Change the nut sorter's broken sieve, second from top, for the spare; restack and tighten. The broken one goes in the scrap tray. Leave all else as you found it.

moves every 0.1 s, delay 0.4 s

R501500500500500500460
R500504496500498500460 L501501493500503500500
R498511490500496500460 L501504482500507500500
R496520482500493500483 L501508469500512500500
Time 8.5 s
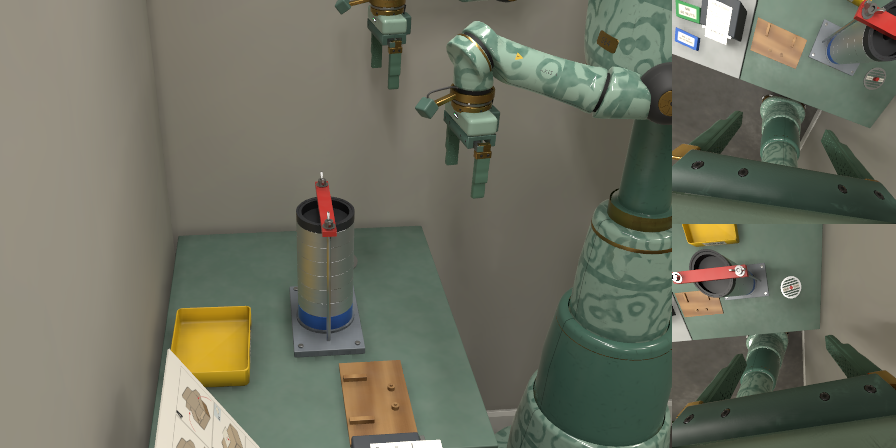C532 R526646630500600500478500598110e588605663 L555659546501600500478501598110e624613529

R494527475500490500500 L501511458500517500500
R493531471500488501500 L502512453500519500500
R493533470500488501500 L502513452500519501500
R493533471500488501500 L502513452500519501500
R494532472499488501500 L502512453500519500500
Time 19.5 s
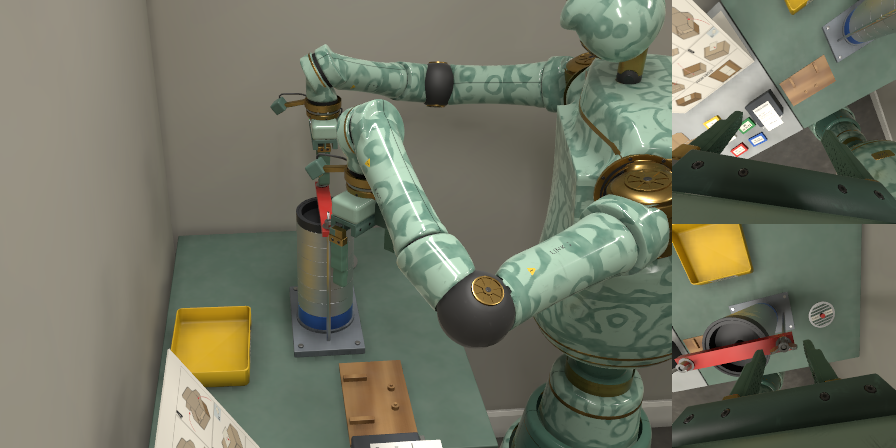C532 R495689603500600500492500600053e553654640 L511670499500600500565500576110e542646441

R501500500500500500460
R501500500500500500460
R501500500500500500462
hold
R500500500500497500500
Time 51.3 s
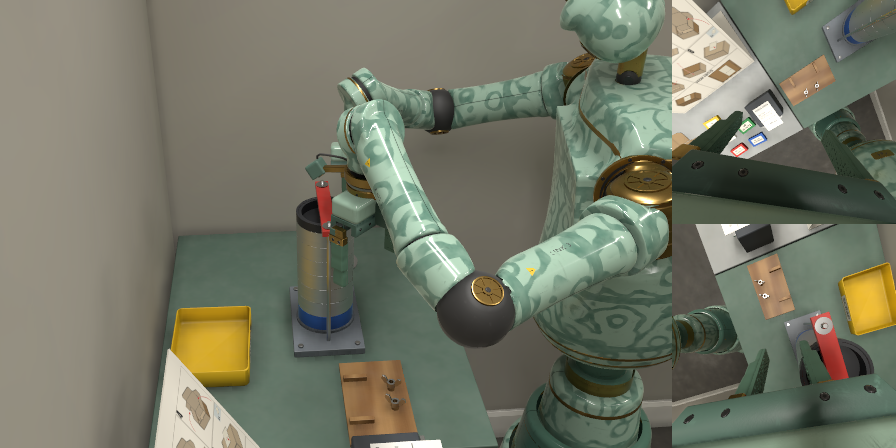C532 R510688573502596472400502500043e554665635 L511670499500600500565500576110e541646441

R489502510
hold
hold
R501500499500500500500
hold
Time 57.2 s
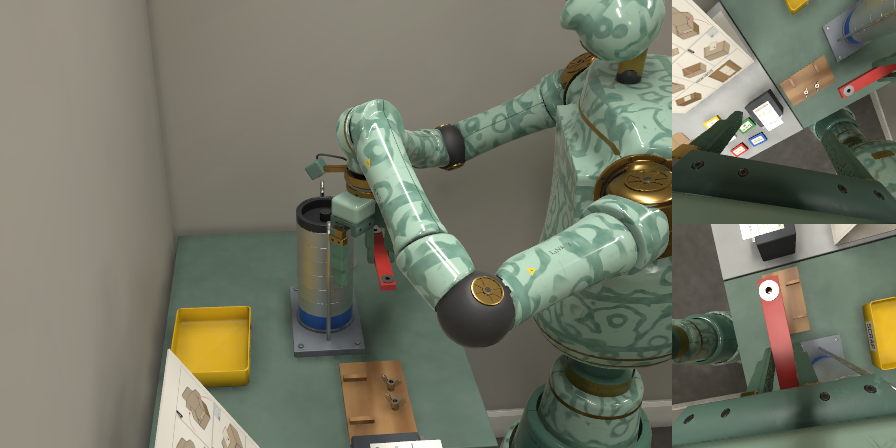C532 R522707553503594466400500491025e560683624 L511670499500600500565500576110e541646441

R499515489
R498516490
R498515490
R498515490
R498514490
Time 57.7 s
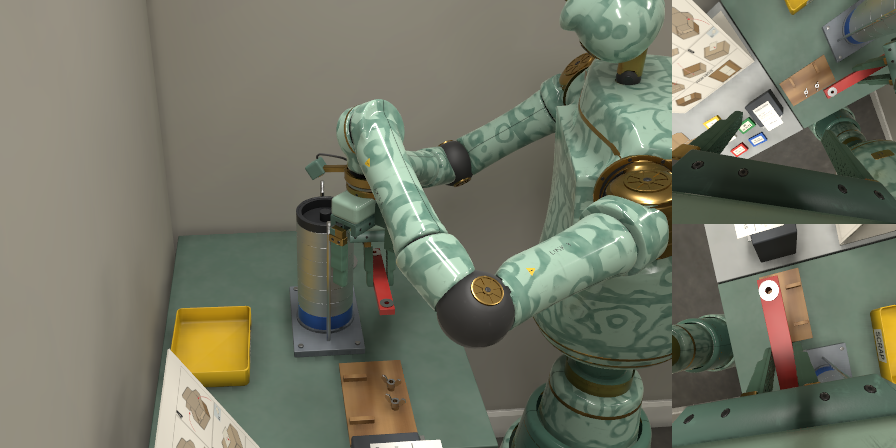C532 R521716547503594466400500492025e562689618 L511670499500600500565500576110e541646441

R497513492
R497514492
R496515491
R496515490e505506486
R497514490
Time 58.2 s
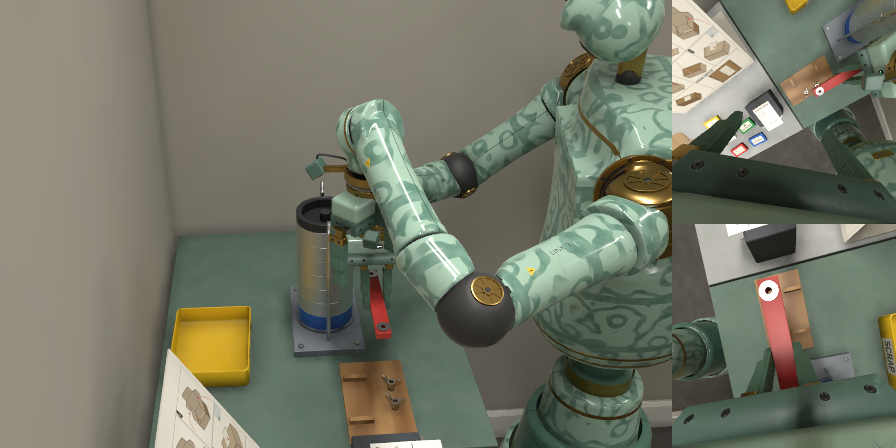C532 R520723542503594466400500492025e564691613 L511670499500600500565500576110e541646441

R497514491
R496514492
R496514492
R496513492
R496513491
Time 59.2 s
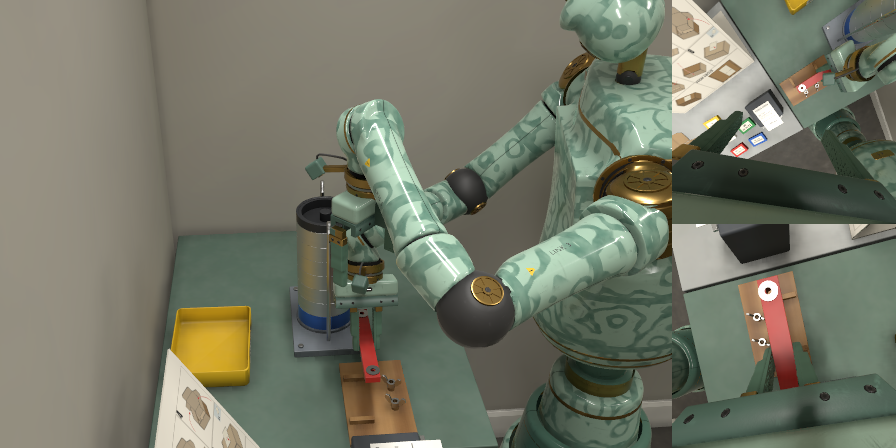C532 R515740533503594466400500491025e566694601 L511670499500600500565500576110e541646441

R497512492
R497511492
R498511492
R498509493
R499505496
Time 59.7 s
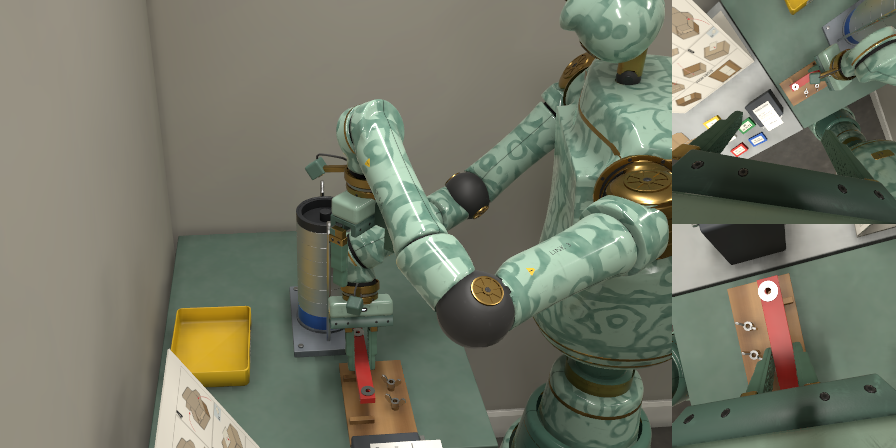C532 R513748528503594466400500491025e565693594 L511670499500600500565500576110e541646441

hold
R501499500
hold
R501500500
R500505501
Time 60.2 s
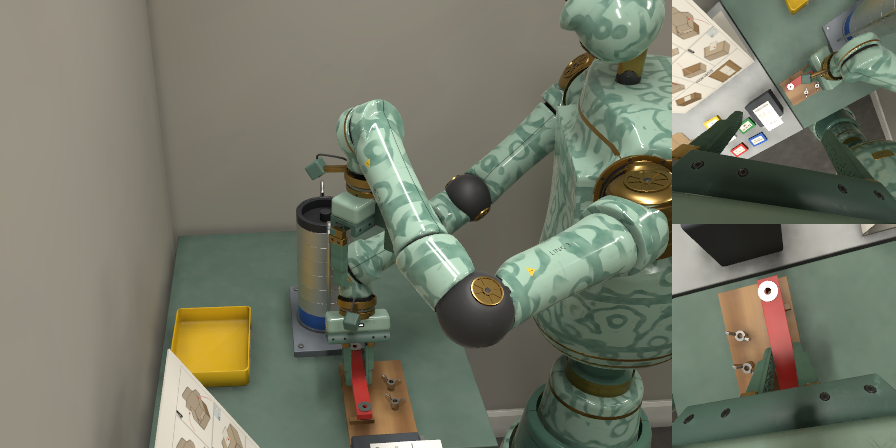C532 R512752525503594466400500492025e565691590 L511670499500600500565500576110e541646441

R500509501
R500511501
R500511500
R500509500
R500506500500500500519
hold
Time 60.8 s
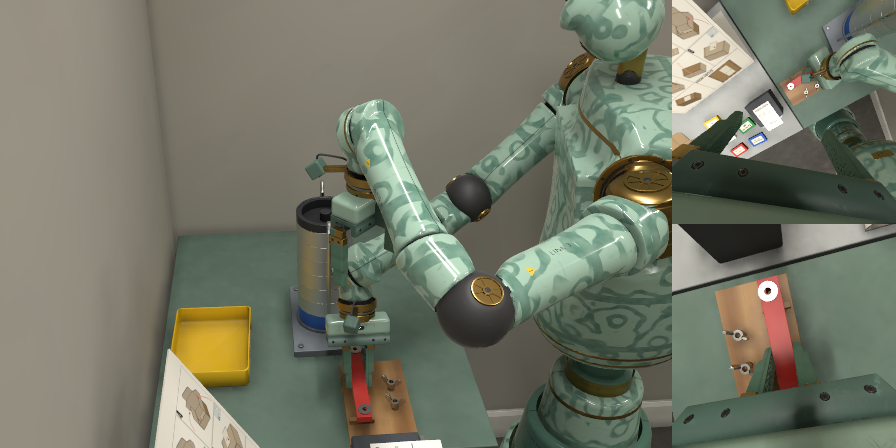C532 R512754525503594466400500492025e565691589 L511670499500600500565500576110e541646441

R500500500
hold
hold
hold
R500490504
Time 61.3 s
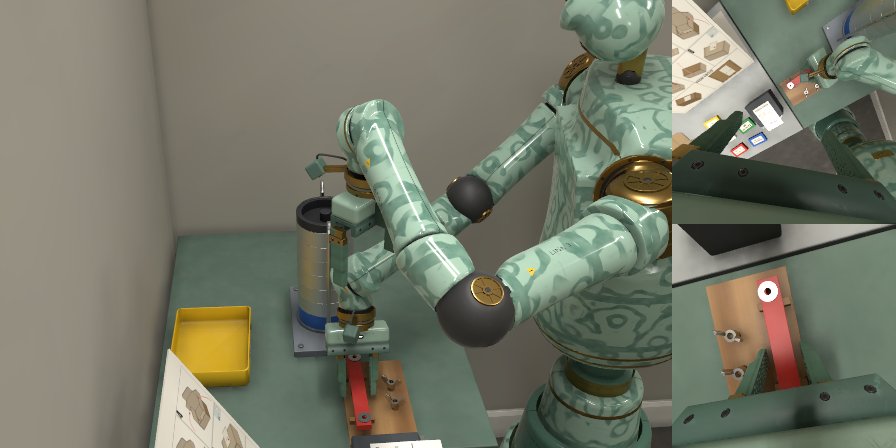C532 R512759525503594466400500491044e566691587 L511670499500600500565500576110e541646441

R501479509500501500500
R505469517501505499500
R511464523503509497500
R517463529504512496500
R520463533505513496500 L500500502
R521463536505514495500 L498503512500504500500
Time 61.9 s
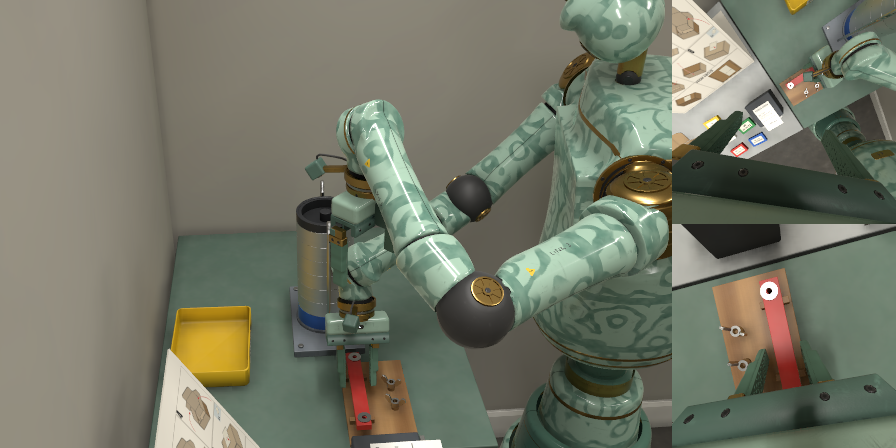C532 R512751529502594466400500495044e566693594 L511670499500600500565500576110e541646441

R520464537505514495500 L496506524500508500500e489499517
R517465539504514495500 L493510537500513500500e484498526
R514466541504514496500 L491512546500516501500e482499534
R510467544505515496500 L490513551501517501500e482500539
R506468545505515496500 L490513552501517501500e484500540
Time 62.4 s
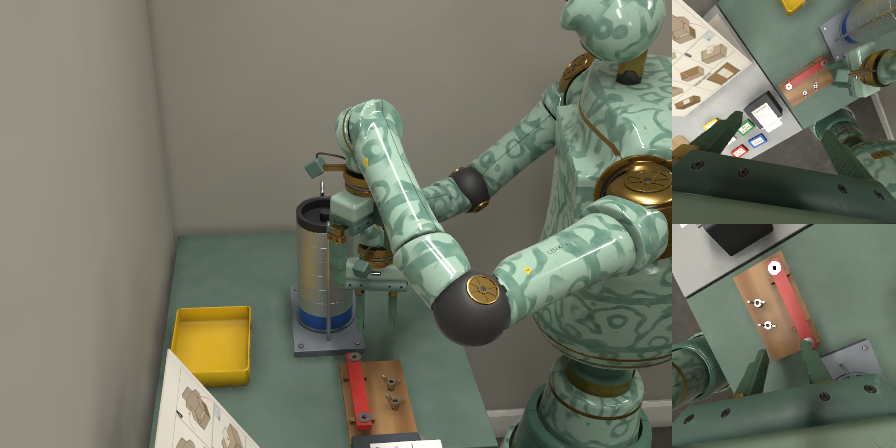C532 R522731546501596474402506519044e569696612 L511672504501600500569499572110e539646445

R502471547505514496500 L489514552501518500500e486503543
R497473548505514496500 L489514552502518501500
R491475549505515496500 L489514552502517501500
R486477549504515497500 L489514552502517501500
R482480548504515498500e501475526 L489513552501518501500e501519555
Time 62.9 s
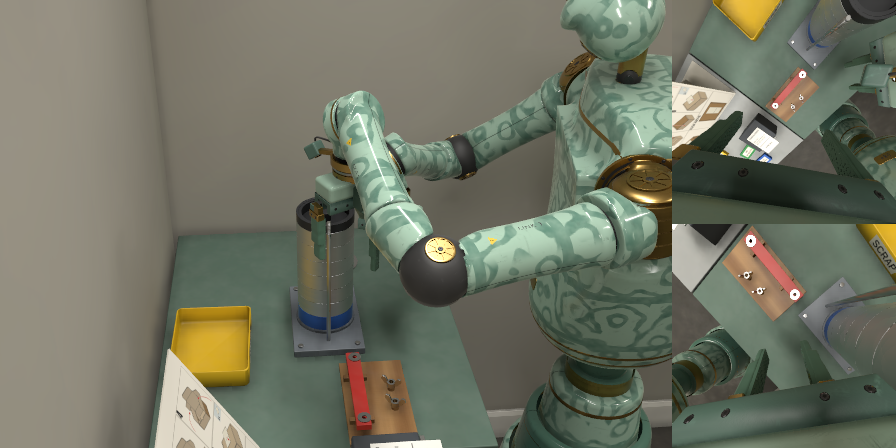C532 R526714568500598481411509544044e566686633 L505679530501600501588499548110e530646465

R478483547505514498500e501479520 L490513552501518502500
R474486546505514498500e500480514 L489513551502517502500
R471488545504515499500e499482510 L489513549502516502500
R469490544504515500500e497485505 L493511540501513501500
R467492543505514500500e494487500 L496508528501510501500
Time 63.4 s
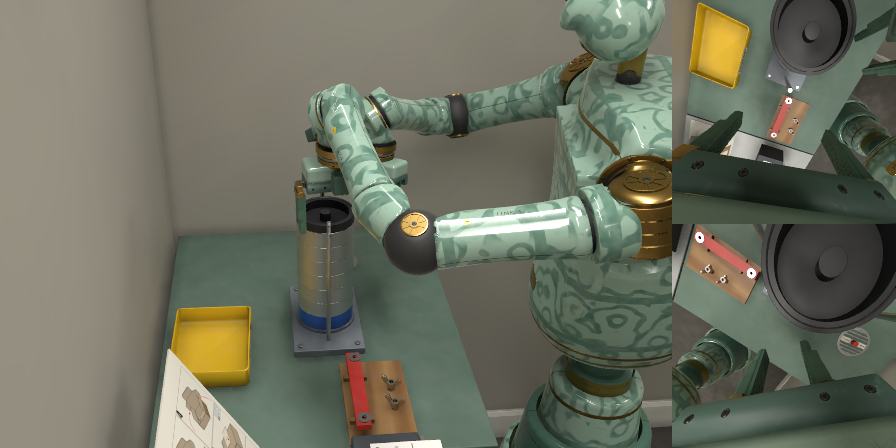C532 R519703594501599489426508567044e566672649 L500687557501600502598499518110e529654494

R465493542505514500500e491489495 L497503514
R466495538505514500500 L499501504501502501500
R472496530504512501500
R480497521503508501500
R490499511502504501500
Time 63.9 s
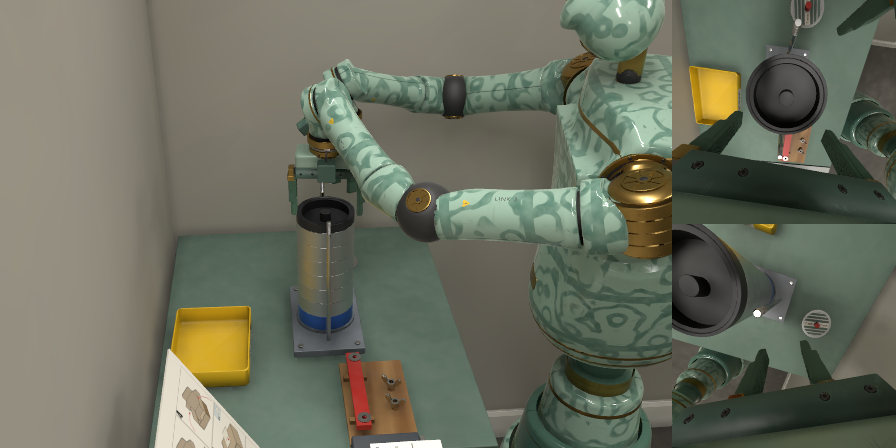C532 R504699616501600495445504583044e565665652 L496692575501600503600499497110e535655514

hold
hold
hold
L500500500
hold
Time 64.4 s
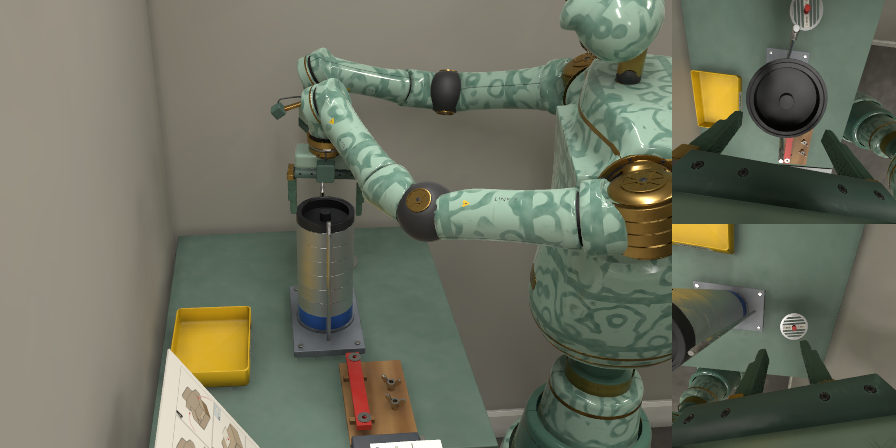C532 R493697628500600500458500591044e560661648 L496692575500600504600500496110e535656515

L500504500
L499513499
L498523499
L498528500
L500531500
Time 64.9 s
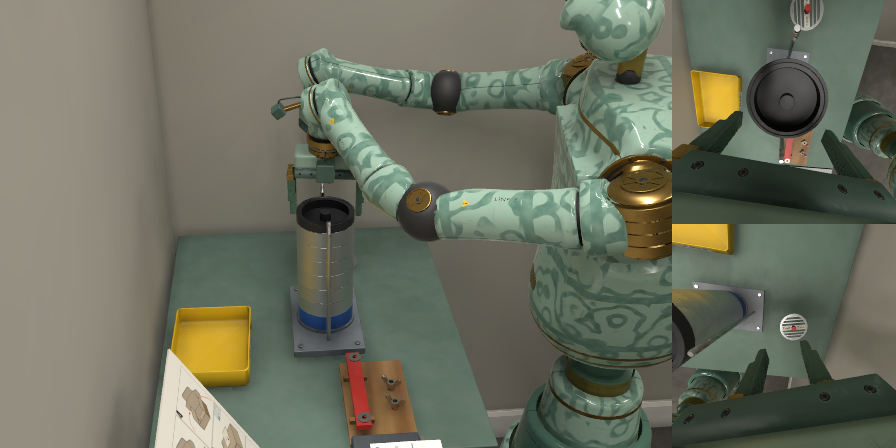C532 R493697628500600500458500591044e560661648 L496693575500600504600500496110e536656515

L501531500
L500528501
L500523504
L501515507
L501507509
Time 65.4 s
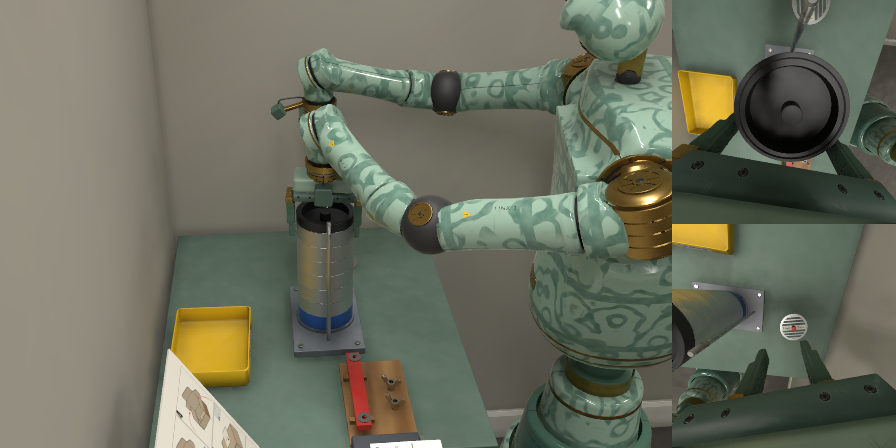C532 R493697628500600500458500591044e560661648 L495707575500600504600500496110e538663515

L501501508
hold
L500499501
L500499500500500500490
L500499500500500500490
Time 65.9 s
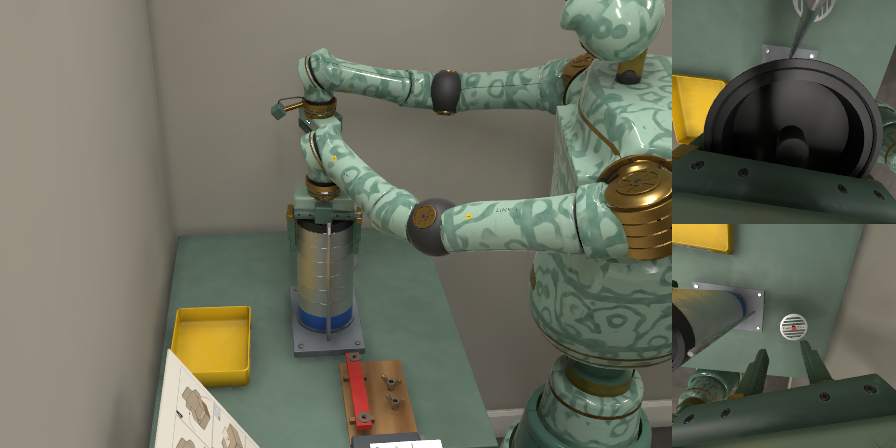C532 R493697628500600500458500591044e560661648 L496715578500600504600500496110e540664519

L500499500500500500490
hold
hold
hold
hold
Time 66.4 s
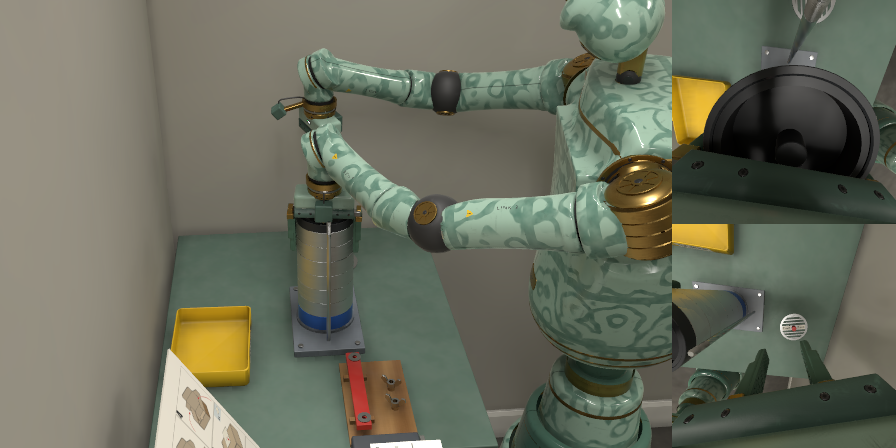C532 R493698628500600500458500591044e560661648 L495715578500600504600500496109e540664520

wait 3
L501498500
hold
hold
L501490500
L501482500
L504476500
L509475500
L522482502
L535492503
L543498502500500500500
L545498500
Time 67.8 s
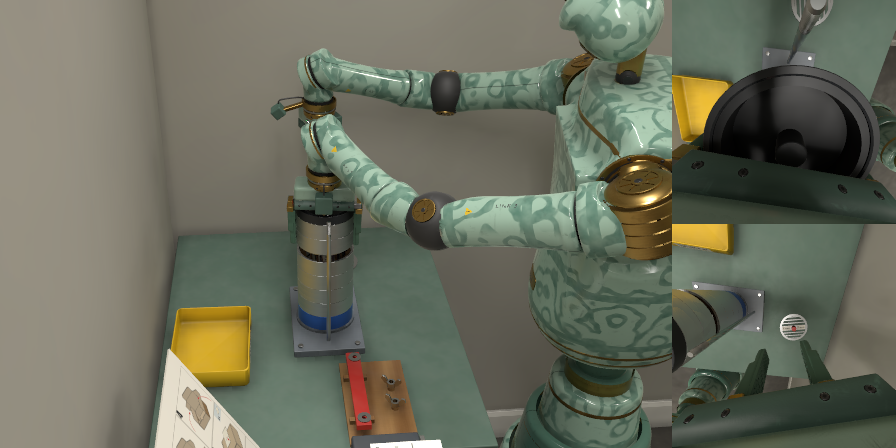C532 R493698628500600500458500591044e560661648 L496708578500600504600500496109e539662518

L544498491
L540498480
L530499467
L520498457
L512498452
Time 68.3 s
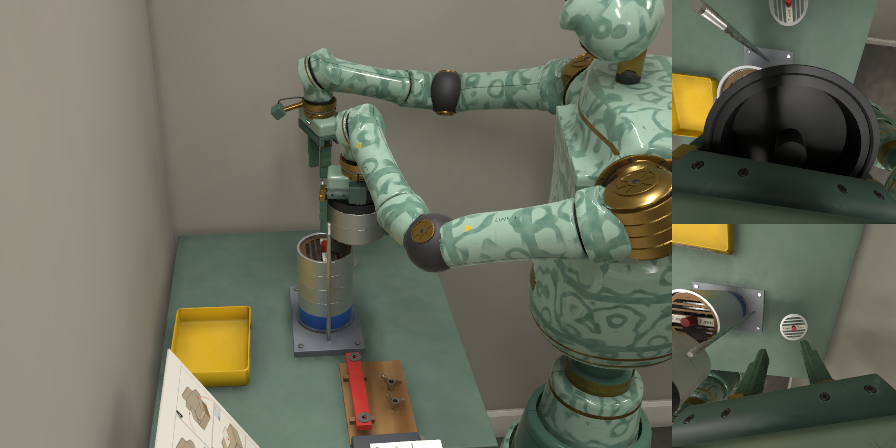C532 R493698628500600500458500591044e560661648 L515705579499600504600501497109e538670509

L509498450e498501451
L507498450
L507497451
L507497453
L506497458e509501459
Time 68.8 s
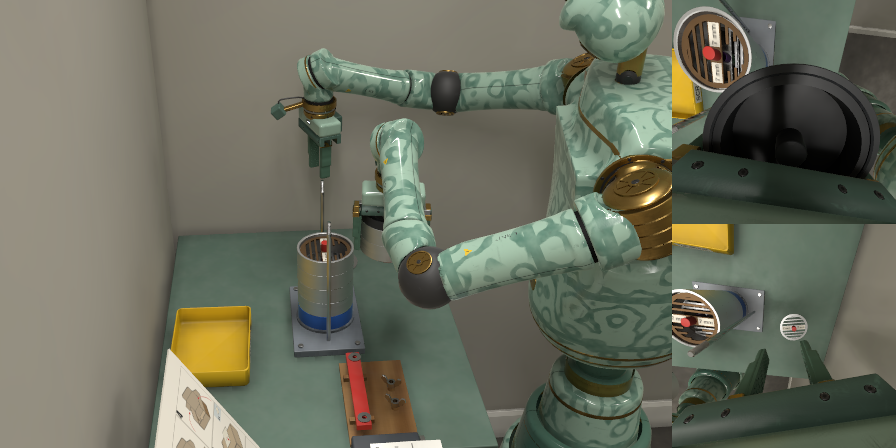C532 R493698628500600500458500591044e560661648 L526705559499600504600501497109e535672486

L505498467e509502469
L504499477e507500479
L502498489e503498488
Le501499496
L501498500
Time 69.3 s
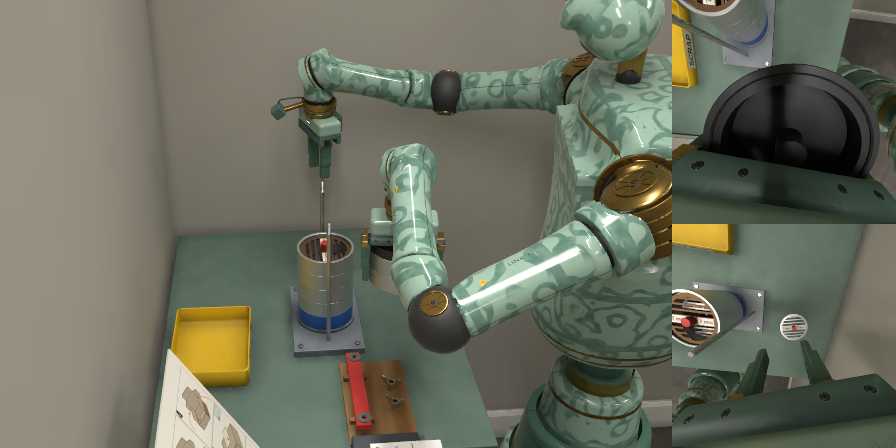C532 R493698628500600500458500591044e560661648 L529704535499600504600501496109e538672464

hold
hold
hold
B500498503
B501494511
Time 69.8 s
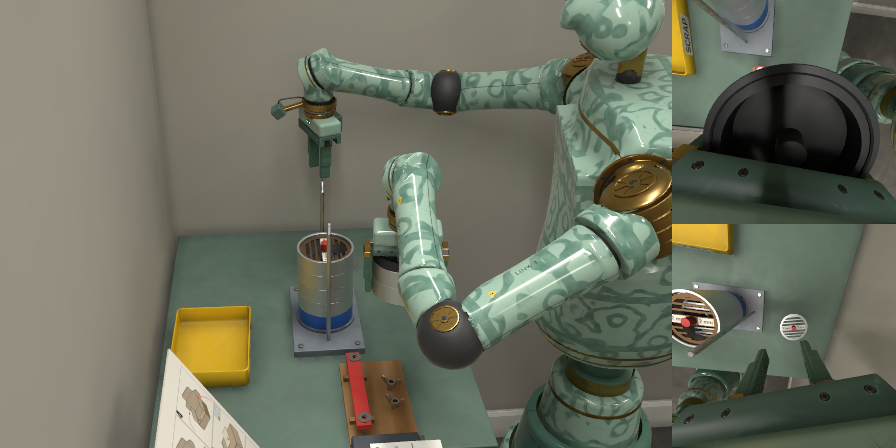C532 R493698628500600500458500591044e560661648 L529704531500600504600500497109e539672461

B502488523
B502481536
B503475547
B505470557
B506466566
B506463572
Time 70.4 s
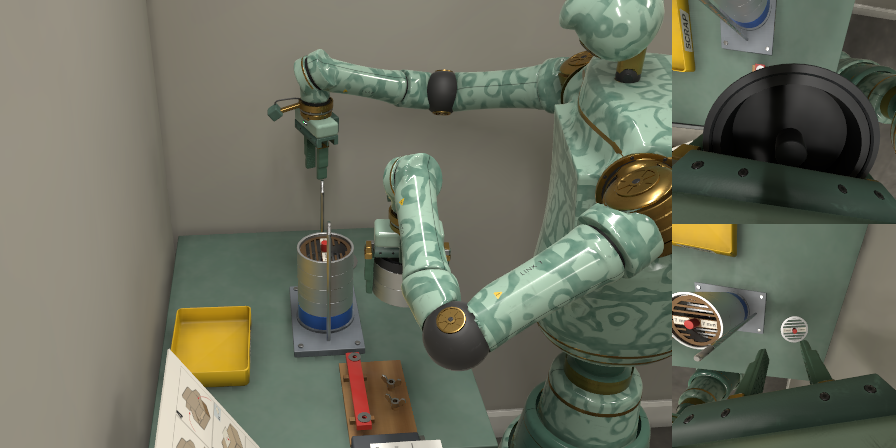C532 R489697625500600500454500589044e554661648 L530704530499600504600500501109e544672460

B507460576
B508459578
B508459579
B507460577
B506462573
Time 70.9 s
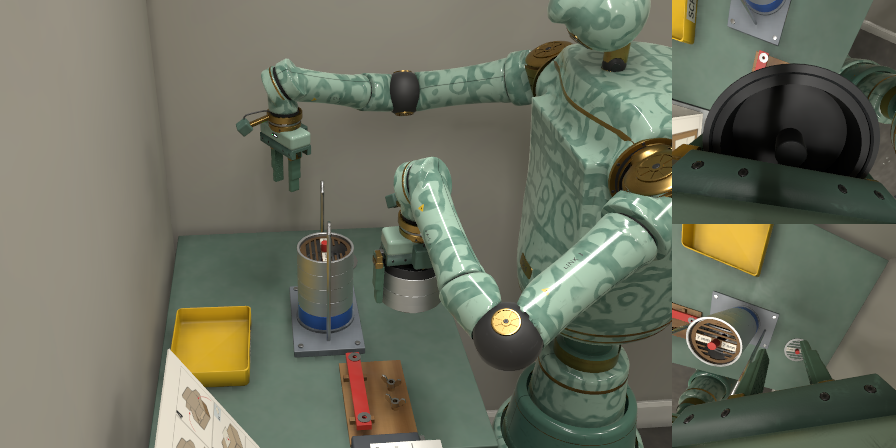C532 R475698611500600500437500578044e534661647 L534704526499600504598500521109e560672461

B506466567
B505470559
B504474549
B503480538
B502486526
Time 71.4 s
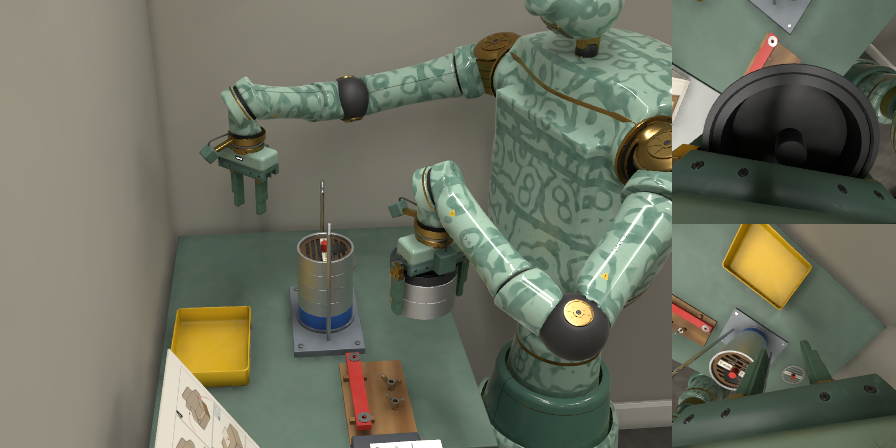C532 R458698584500600500416500555044e502661636 L540704522498600503587500550109e587672468

B501493514
hold
hold
hold
hold
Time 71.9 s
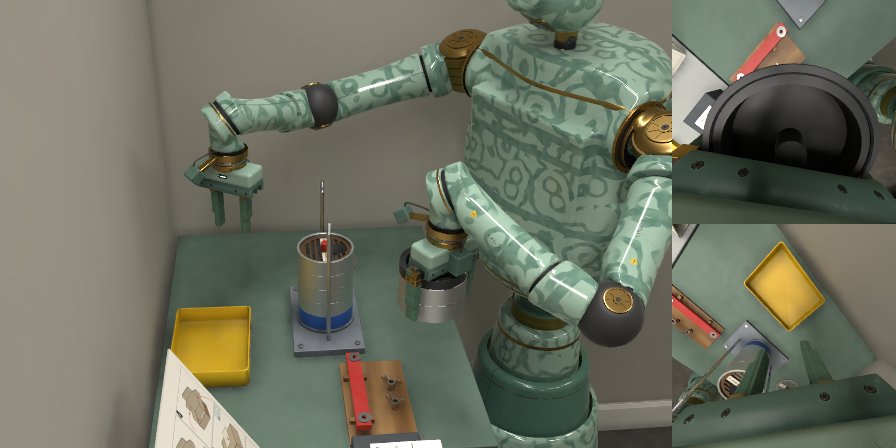C532 R453698570500600500409500542044e491661629 L543704520497600503578500562109e597672473

R502500501500501500492
R508501503499504502500
R516503506498508504500
R524505510497513506500
R531507512496516507500
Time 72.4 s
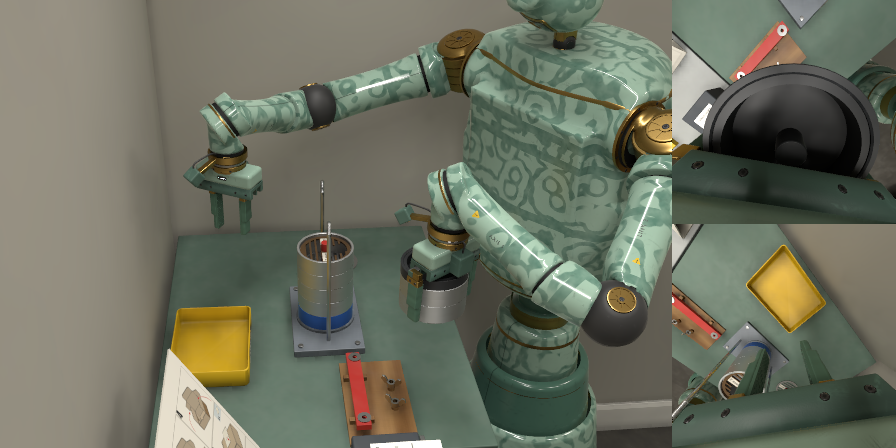C532 R453697570500600500409500542044e491661629 L544704520497600503578500562109e597672473

R534508512495517506500
R534508512494518506500
R534509512494518506500e507508526
R534508512494517506500e507508523
R534508512493517506500
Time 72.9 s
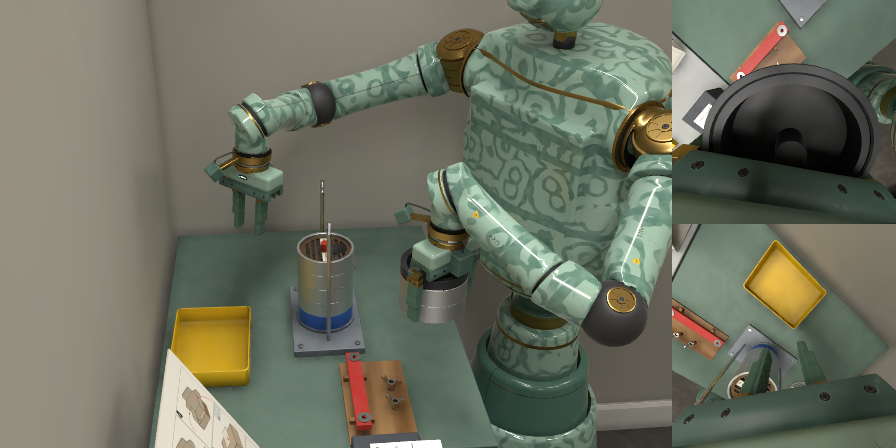C532 R462700573491600497418494557036e492664640 L544704520497600503578500562109e597672473

R534508512493517506500
R534508512492517505500
R532507511492516505500
R526506509493513504500
R519504507495510503500
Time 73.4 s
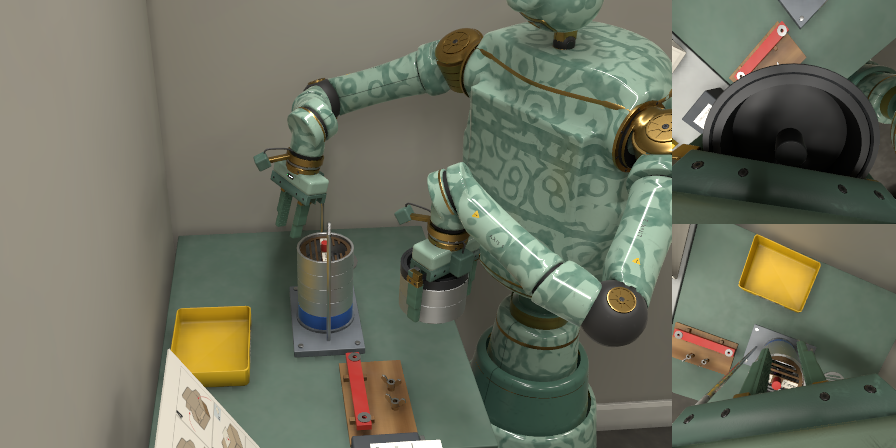C532 R480704579477597491441493580036e495667654 L544704520497600503578500563109e597672473

R510502504
hold
R501500500
hold
R501501500
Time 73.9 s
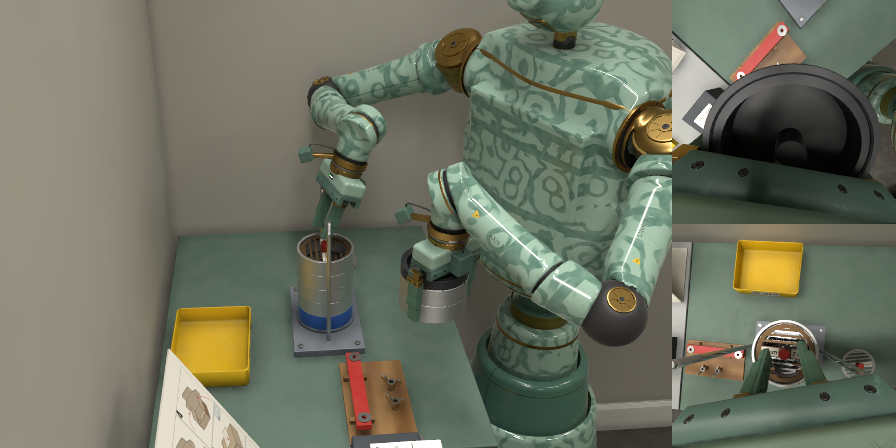C532 R495708584465593487464500593036e498669660 L544704520497600503578500563109e597672473

R500508500
R500517499
R500520498
R501518498
R501510500
R501503501
